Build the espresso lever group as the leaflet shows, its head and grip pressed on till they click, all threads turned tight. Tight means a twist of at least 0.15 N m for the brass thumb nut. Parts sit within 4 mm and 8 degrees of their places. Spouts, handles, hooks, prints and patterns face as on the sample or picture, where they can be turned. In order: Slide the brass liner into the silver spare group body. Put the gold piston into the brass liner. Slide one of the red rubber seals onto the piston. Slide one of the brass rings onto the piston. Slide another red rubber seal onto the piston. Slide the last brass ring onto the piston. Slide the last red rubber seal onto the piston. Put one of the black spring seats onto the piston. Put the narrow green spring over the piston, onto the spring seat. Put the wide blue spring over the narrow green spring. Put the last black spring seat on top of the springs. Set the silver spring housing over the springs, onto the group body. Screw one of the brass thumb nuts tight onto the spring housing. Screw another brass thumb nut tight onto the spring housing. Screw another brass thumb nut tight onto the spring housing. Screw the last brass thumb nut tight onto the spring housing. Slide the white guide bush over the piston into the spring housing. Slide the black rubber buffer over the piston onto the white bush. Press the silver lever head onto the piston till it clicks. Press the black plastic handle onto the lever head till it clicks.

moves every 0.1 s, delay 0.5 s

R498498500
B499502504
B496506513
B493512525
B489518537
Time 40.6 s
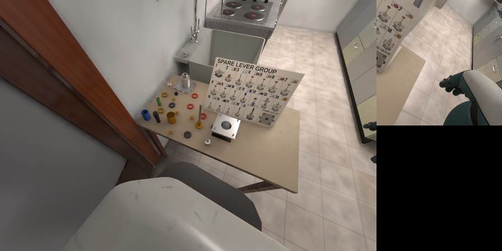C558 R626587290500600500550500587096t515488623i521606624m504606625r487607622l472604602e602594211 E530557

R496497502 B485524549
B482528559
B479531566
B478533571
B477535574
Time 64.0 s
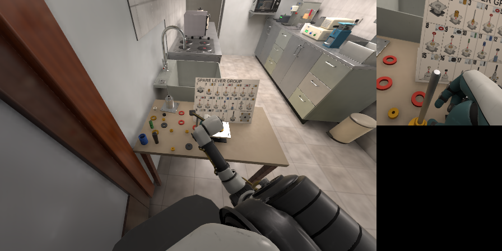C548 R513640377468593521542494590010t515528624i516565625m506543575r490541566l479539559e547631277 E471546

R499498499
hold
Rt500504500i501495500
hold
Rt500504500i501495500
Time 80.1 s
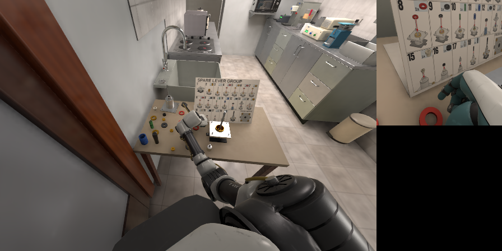C548 R510655396479593530582500557035t515512624i515581626m506543574r490540566l479539560e523627291 E471546

R500507498
R500503498
hold
hold
hold
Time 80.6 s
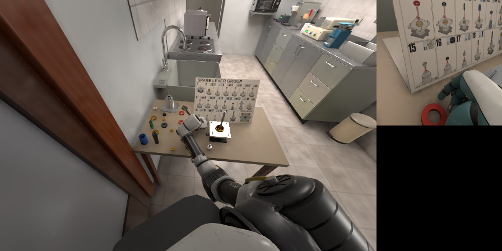C548 R510662397479593531582500557035t515512624i515581626m506543574r490540566l479539560e523627291 E471546

Rt500505501i500495500
R499498499
Rt500505500
R500498500t499505500i500494500
hold
Rt499504500
Rt500501500
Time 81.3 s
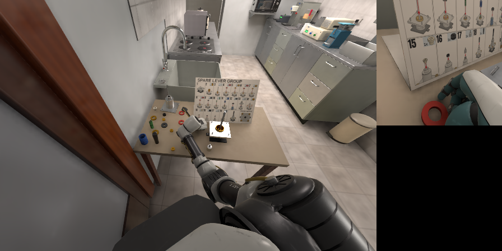C548 R510664397479593531582500557033t515513625i515579626m506543574r490540566l479539560e523627290 E471546

Rt500505499i500494499m500500499r500501499l500501499
Ri500493499m500500497r500500497l500500498
R500497499t500504499l500500497
R499490498t500503499m500500497r500500497l500500497
R499482498t500502500
R499479499r500501499
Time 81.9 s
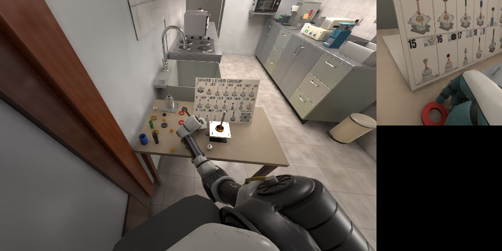C548 R510663397479593531582500557024t515519625i515573626m506543574r490540566l479539560e523627291 E471546

R500481499i500499500
R500488499t500501500m500500501r500500501l501500501
hold
R499497499m500500502
Rr500500501l500500501
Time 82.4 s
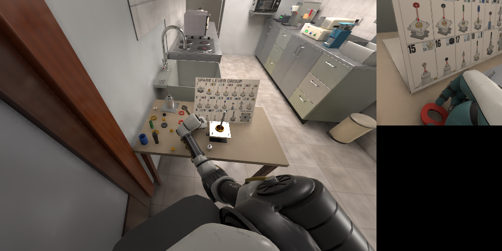C548 R510660397479593531582500557018t515522624i515568625m506543570r490540562l478539556e523627291 E471546

hold
R503491500r500500501
R509479501m500501501
R516464502
R521453502l500500501
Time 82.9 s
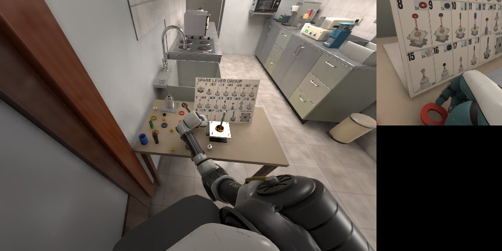C548 R510656397479593531582500557019t515522624i515568625m506543571r490540563l479539557e523627291 E471546

R524447502
R525445502r500500501
R525446502
R525445502
R525446501
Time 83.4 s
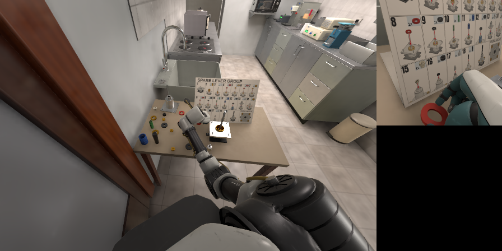C548 R515647398479593531582500557019t515522624i515568625m506544572r490540564l479539558e526626293 E471546

R526446498
R528451490
R531458478
R529471469
R523487467
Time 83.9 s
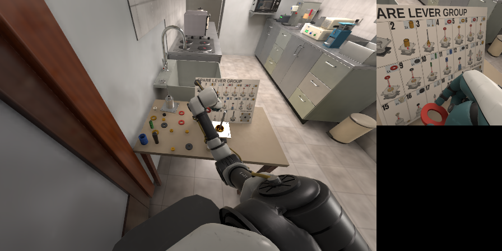C548 R527621399479593531582500557019t515522624i515568625m506544572r490540565l478539559e537620303 E471546

R518498467
R513505471
R507512480
R502516489
R499511496
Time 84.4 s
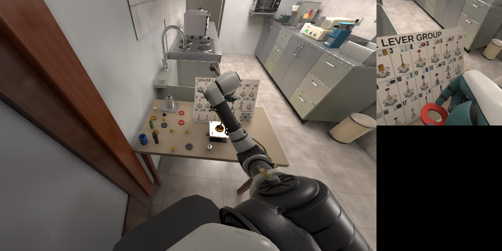C548 R541602391479593531582500557019t515522624i515568625m506544572r490540565l478539559e557611308 E471546

hold
hold
hold
hold
hold
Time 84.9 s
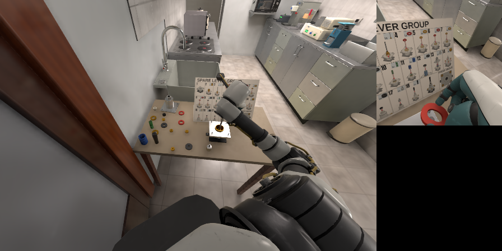C548 R546607381479593531582500557019t515522624i515568625m506544572r490540565l478539559e584599298 E471546

hold
R498499501
hold
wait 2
R498507499
R498517500
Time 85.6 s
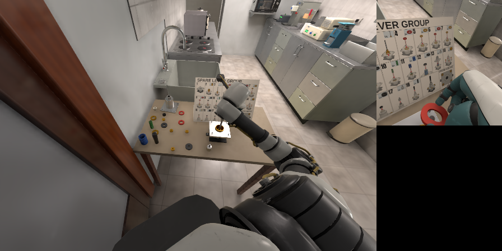C548 R546607381479593531582500557019t515522624i515568625m506544572r490540565l478539559e585599297 E471546

R498531500
R498540500
R498547500
R498549500
R499545499
